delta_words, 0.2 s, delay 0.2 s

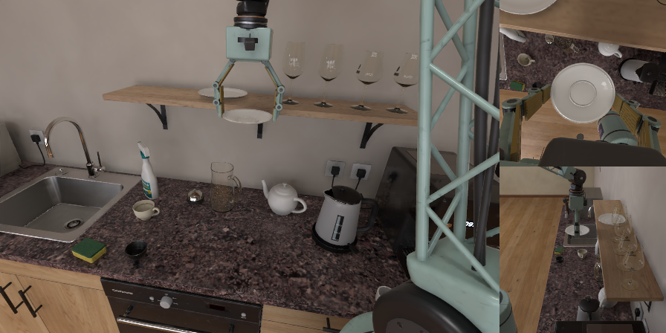R 3 212 747, 1 100 0, 99 -1 -15, 154. Base. Camera 714, 2 46 89, 100 -5 0

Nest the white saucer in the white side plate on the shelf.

R left 50 up 57 away 65 tipaway 0 close 10 B500500500
